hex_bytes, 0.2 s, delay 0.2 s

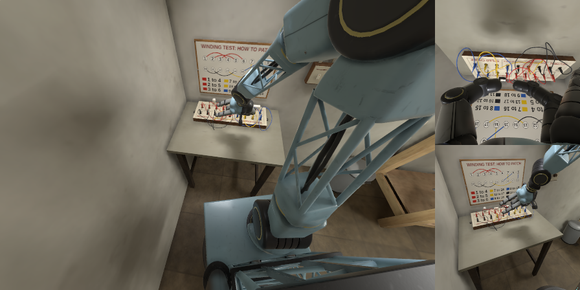R 127 569 641, 7 86 50, -99 0 15, 20, tips 0 -23 158, 30 125 157, 0 21 160, -30 125 157. Base. Camera 787, 0 81 59, 100 0 0

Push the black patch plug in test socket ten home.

done
